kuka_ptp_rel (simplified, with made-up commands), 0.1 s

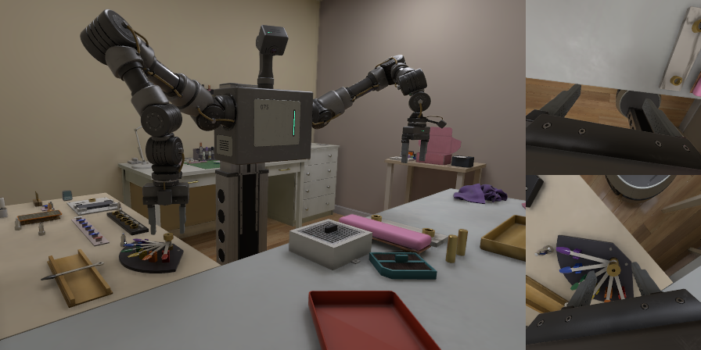R joints -29 125 -16 135 -35 -6 162, 290 -481 65, 0 0 -100, 44 90 0, 62. L joints -35 129 34 119 -67 23 146, 433 418 212, 0 0 -100, 0 -100 0, 110. Torso joints 668. Base. Camera 1108 -757 365, -80 57 -18, 58 82 2

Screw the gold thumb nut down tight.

R: PTP_REL {A1 4.03, A2 2.01, A3 -1.46, A4 0.77, A5 -0.29, A6 3.00, A7 0.34}
R: GRIP(95.2)
L: PTP_REL {A1 -0.02, A2 0.06, A3 0.05, A4 0.06, A5 0.02, A6 -0.01, A7 0.11}
